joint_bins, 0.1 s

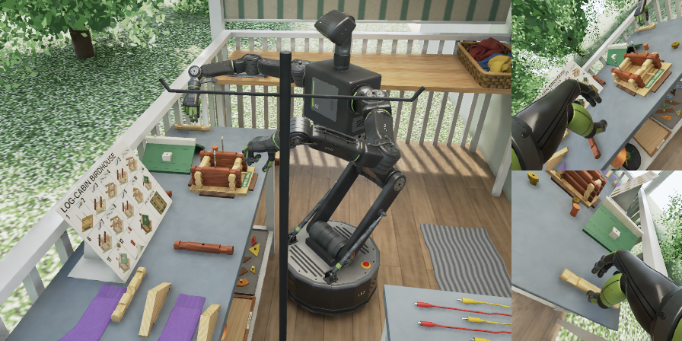R joints 70 79 -76 54 127 -76 -82, 426 -586 70, 0 0 -100, 66 75 0, 36, tips 15 21 124, 24 72 125, 6 72 125, -10 40 66, -21 39 60. L joints 77 52 -54 83 108 -72 -35, 552 222 243, 11 -22 -97, -44 86 -24, 37, tips 15 -21 124, 24 -73 125, 6 -73 125, -10 -40 66, -22 -39 59. Torso joints 385. Base. Camera 1145 1225 942, -43 -73 -53, -86 52 -3

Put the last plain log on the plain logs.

125 129 127 130 129 131 125 96 128 128 128 128 128 128 128 128 128 128 128 128 128 128 128 128 128 128 128 128 128 128 97 128 128 128 128 128 128 128 128 128 128 128 128 128 128 128 128 128 128 128
